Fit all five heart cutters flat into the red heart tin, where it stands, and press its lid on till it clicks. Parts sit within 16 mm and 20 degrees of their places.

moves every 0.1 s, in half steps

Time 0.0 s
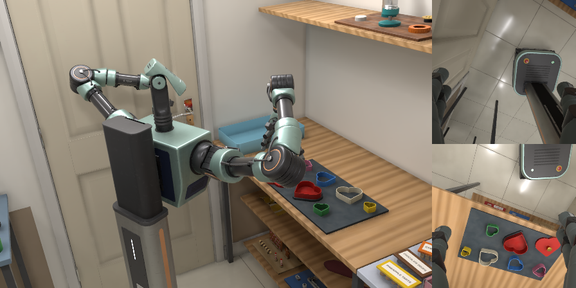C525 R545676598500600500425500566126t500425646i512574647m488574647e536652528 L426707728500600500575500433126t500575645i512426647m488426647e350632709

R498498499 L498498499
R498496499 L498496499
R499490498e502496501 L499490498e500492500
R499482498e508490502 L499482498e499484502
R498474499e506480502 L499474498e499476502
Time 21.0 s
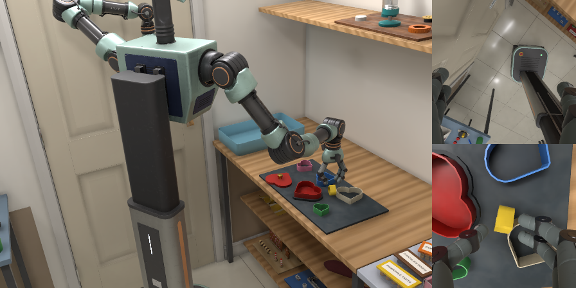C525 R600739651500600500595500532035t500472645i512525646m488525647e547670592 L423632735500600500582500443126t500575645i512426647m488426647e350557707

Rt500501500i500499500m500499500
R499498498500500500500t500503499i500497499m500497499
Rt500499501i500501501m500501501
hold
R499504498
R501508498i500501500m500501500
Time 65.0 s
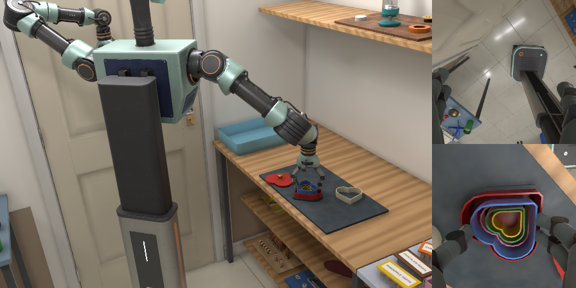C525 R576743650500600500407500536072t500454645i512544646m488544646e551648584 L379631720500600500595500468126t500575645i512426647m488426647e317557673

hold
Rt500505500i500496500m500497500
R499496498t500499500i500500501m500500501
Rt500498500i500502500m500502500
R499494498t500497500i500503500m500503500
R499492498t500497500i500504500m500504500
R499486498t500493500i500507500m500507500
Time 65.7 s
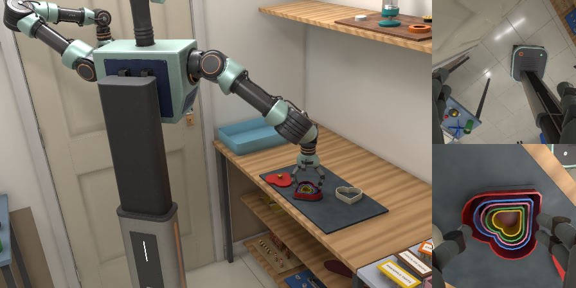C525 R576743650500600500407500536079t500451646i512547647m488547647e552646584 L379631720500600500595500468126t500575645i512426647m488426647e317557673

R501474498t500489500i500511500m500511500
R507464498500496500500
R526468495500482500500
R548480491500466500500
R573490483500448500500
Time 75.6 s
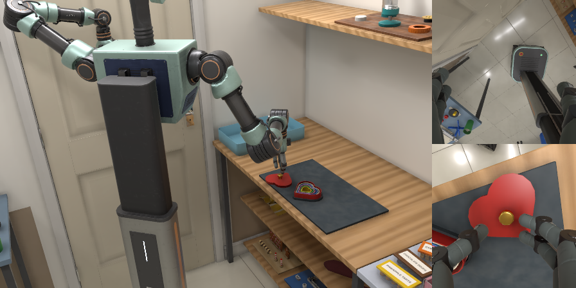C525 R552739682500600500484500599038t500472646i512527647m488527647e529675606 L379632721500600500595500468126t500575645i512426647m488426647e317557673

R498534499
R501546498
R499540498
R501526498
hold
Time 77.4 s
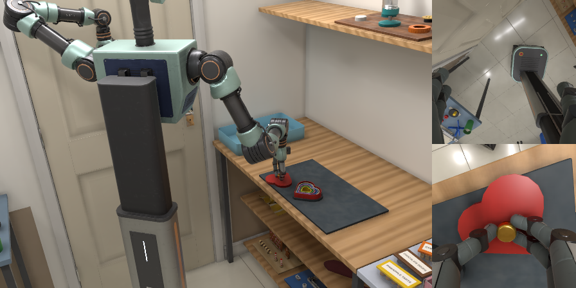C525 R552749682500600500484500599014t500485645i512516646m488516646e525677608 L379632721500600500595500468126t500575645i512426647m488426647e317557673

R501494498t500514494i500489496m500489496
R500484500t500513495
R501468498
R501448498500496500500
R504444493500482500500
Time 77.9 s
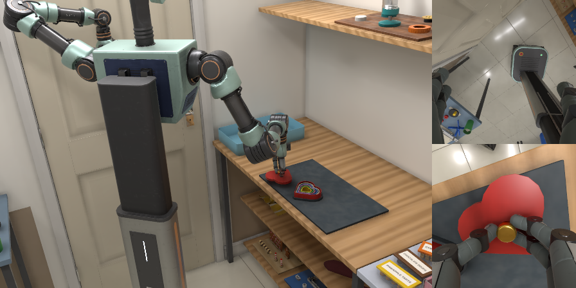C525 R552742682500600500483500599014t500485645i512515646m488516646e527676607 L379632721500600500595500468126t500575645i512426647m488426647e317557673

R511458482500462500500
R519478470500436500500
R525490461500410500500
R529496456498396499500
R532500453498388499500
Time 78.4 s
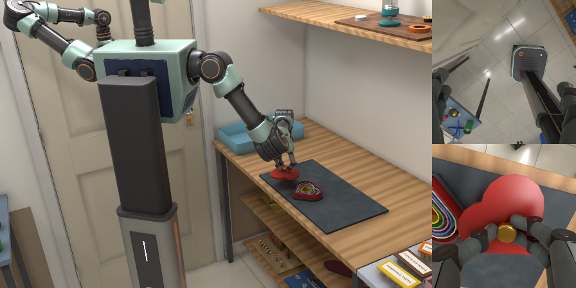C525 R558737674500600500428500569014t500485645i512515646m488516646e537668598 L379631720500600500595500468126t500575645i512426647m488426647e317557673

R534500452500384500500
R534498453500386500500
R532498453500384500500
R532498453500386500500
R532500453498384499500
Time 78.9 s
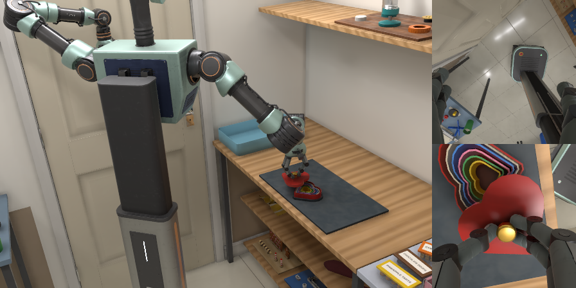C525 R567737662499600500404500471014t500485645i512515646m488516646e547655588 L379631720500600500595500468126t500575645i512426647m488426647e317557673

R532500453498386499500
R529504456500392500500
R525510461500404500500
R519510470501428498500
R512506480501456498500
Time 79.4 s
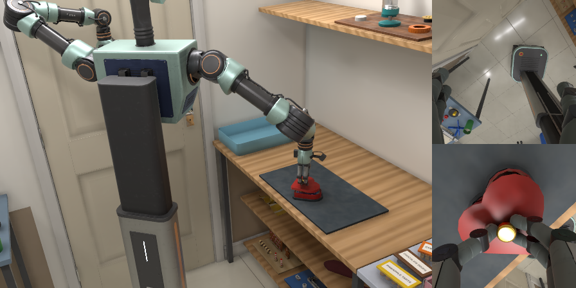C525 R574739652500600500463500407014t500485645i512515646m488516646e553644584 L379631720500600500595500468126t500575645i512426647m488426647e317557673

R505502489500478500500
hold
hold
hold
R499502502500502500500
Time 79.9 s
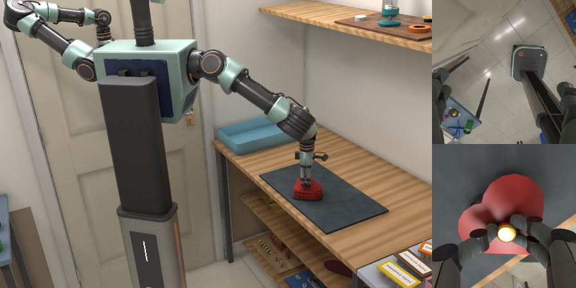C525 R575739651500600500472500404014t500485645i512515646m488516646e554644584 L379631720500600500595500468126t500575645i512426647m488426647e317557673

R499504504500504500500
R499508502
R498512499
R499510498
R501506498
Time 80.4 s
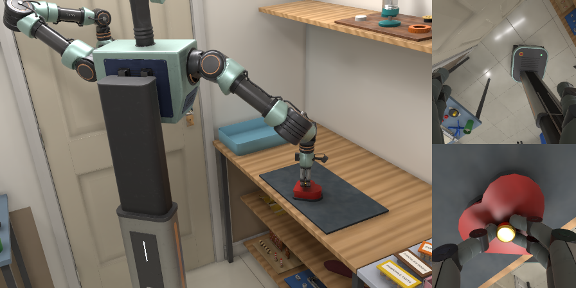C525 R575741651500600500470500404014t500484645i512515645m488516645e552647584 L379631720500600500595500468126t500575645i512426647m488426647e317557673

R501506498t500514494i500491498
hold
hold
hold
R499500498
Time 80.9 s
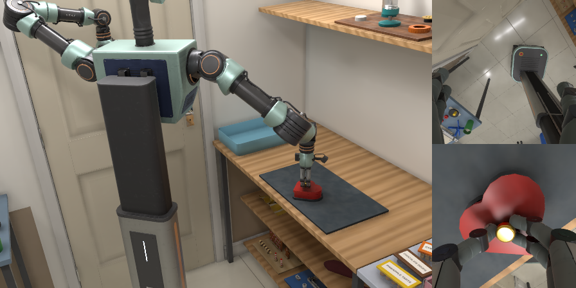C525 R575742651500600499470499405014t500484645i512515645m488515645e551648585 L379632720500600500595500468126t500575645i512426647m488426647e317557673

R499496498
R501494498
R501490498
hold
hold
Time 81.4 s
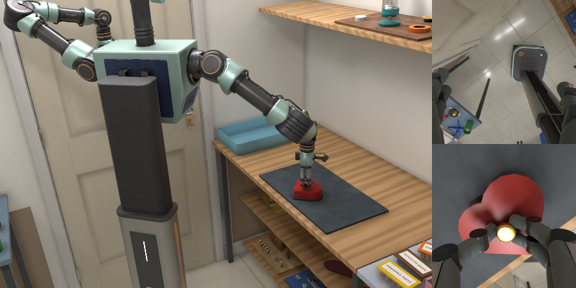C525 R576740651500600500470500404013t500484645i512514646m488515646e553646584 L379631720500600500595500468126t500575645i512426647m488426647e317557673

hold
hold
R499500496502500499500
R497502495503500497500
R497504495
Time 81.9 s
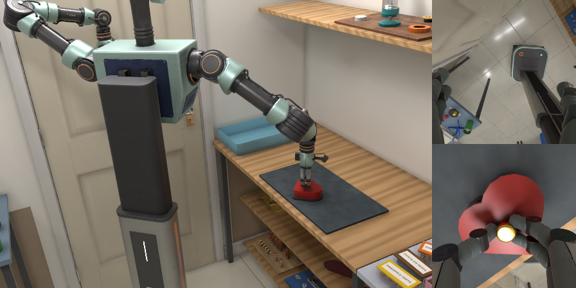C525 R576741651501600501470501405013t500484645i512514646m488515646e553645583 L379631721500600500595500468126t500575645i512426647m488426647e317557673

R499506498
R498506499
R498504499
hold
hold
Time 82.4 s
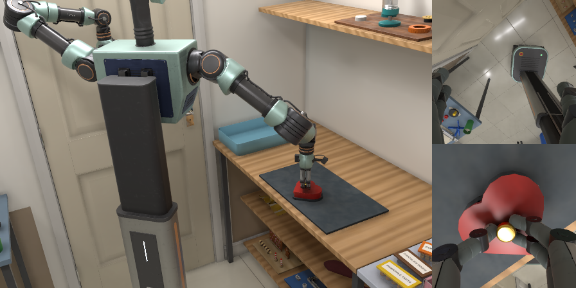C525 R575742651501600501470501404013t500484645i512514646m488515646e551647584 L379631720500600500595500468126t500575645i512426647m488426647e317557673

hold
R499500498
R499504498
R501512498
R501518498
R501522498
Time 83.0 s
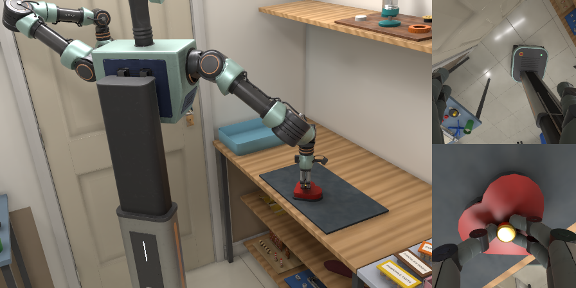C525 R575743651501600501471502404013t500485645i512515646m488516645e550649584 L378631720500600500595500468126t500575645i512426647m488426647e317557673

R501522498500502500500i500490496
hold
hold
hold
hold
R499510498t500510496i500492498m500492498
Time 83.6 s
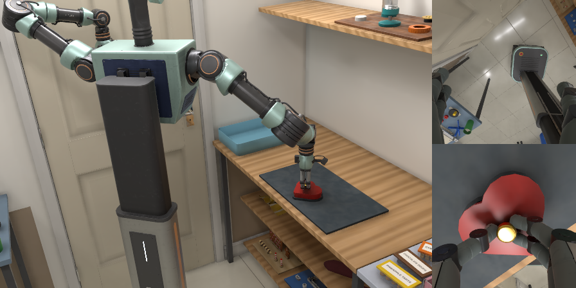C525 R575743651501600501470502405013t500485644i512515645m488516645e550649584 L378632720500600500595500468126t500575645i512426647m488426647e317557673

R499498498t500503499i500497500m500497500
R499496498t500499500i500501500m500501500
R498494499t500498500i500502500m500502500
R499488498t500497500i500504500m500503500
R496476499t500496500i500504500m500504500
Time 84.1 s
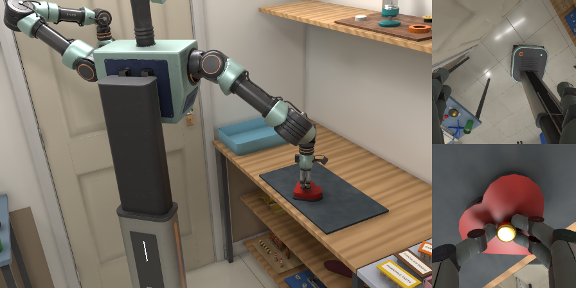C525 R575742651501600501470501405019t500482645i512518646m488519646e552647583 L379631720500600500595500468126t500575645i512426647m488426647e317557673

R484450504t500487500i500513500m500514500
R468426512t500479501i500521501m500522501
R434416521t500473501i500526501m500527501
R407418528t500480500m500518500
R419442523
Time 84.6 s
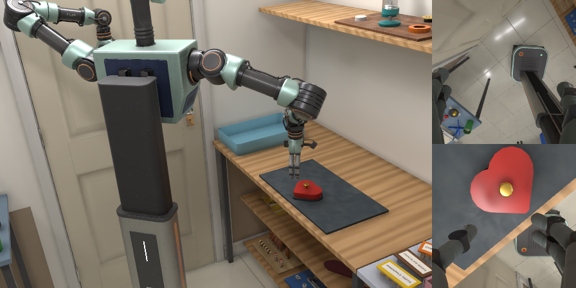C525 R563725655502600501470502405072t500455646i512543647m488545647e564625586 L379631720500600500595500468126t500575645i512426647m488426647e317557673

R449466513499500502500m500503500
R478486504
R494496498
hold
hold
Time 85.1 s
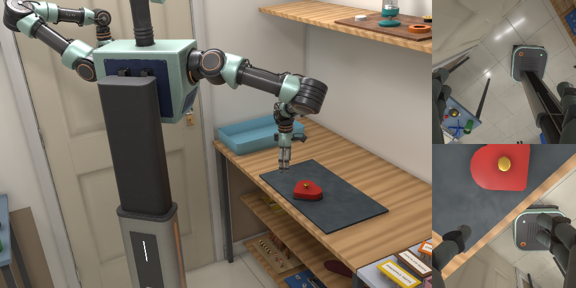C525 R556720657501600501470501405079t500451645i512547647m488548647e565624587 L379631720500600500595500468126t500575645i512426647m488426647e317557673

hold
R498498499
hold
R498498499
hold
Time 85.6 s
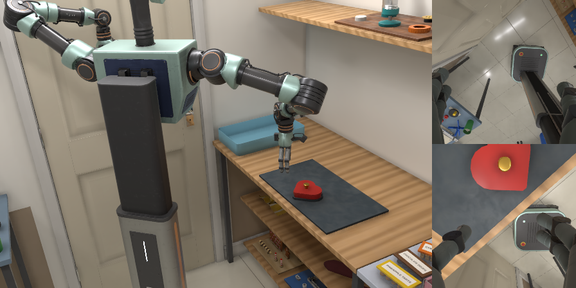C525 R556720657501600501470501405079t500451645i512547647m488548647e564624587 L379631721500600500595500468126t500575645i512426647m488426647e317557673

hold
hold
hold
hold
hold
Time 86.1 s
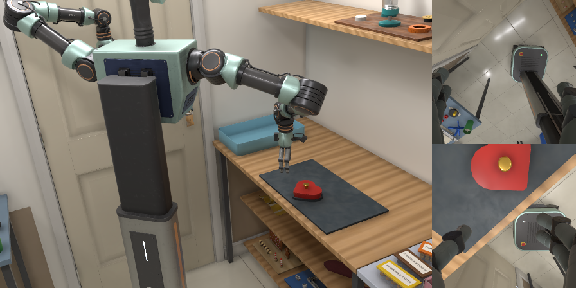C525 R556720657501600501470501405079t500451645i512547647m488548647e564625587 L379631720500600500595500468126t500575645i512426647m488426647e317557673

hold
hold
hold
hold
hold
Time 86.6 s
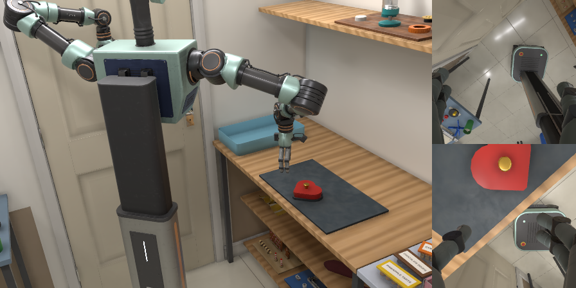C525 R556720657501600501470501405079t500451645i512547647m488548647e564625587 L379631720500600500595500468126t500575645i512426647m488426647e317557673

done
